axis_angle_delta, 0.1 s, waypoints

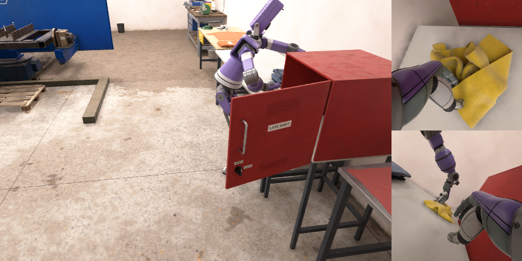R 334 -111 907, 55 32 -77, 67 38 64, 41, tips 15 19 124, 21 75 125, 4 75 125, -13 76 122. L 607 138 848, -46 9 -88, -87 16 47, 27, tips 15 -26 124, 21 -68 125, 4 -69 125, -13 -67 122. Base. Camera 455 -2256 1742, -31 81 -50, 93 36 0

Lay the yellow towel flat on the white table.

right position: 0.0 0.0 0.0; gripper: 4.1; thumb: 0.0 -0.1 0.0
left position: 0.0 0.0 0.2; rotation: -0.70 -0.64 0.31 0.2; gripper: 1.8; thumb: 0.0 -0.4 0.0; index: 0.0 0.4 0.0; middle: 0.0 0.7 0.0; ring: 0.0 0.5 0.0
base: 0.0 0.0 0.0
